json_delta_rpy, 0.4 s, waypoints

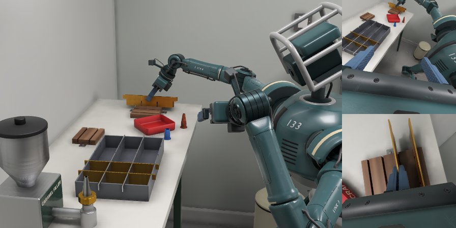R 426 -755 57, 55 -19 -82, -33 -94 0, 2. L 350 146 294, 1 -90 -45, -100 1 -5, 110. Base. Camera 674 1238 713, -16 -93 -34, -99 17 1

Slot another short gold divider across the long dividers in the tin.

{"right": {"position": {"x": 11.8, "y": 42.8, "z": 63.1}, "rotation": {"roll": 0.0, "pitch": -0.1, "yaw": 0.0}, "grip": 0.00}, "left": {"position": {"x": -0.1, "y": 0.3, "z": 0.0}}, "base": {"forward": 0.1, "left": -0.1, "turn_left": 0.0}}
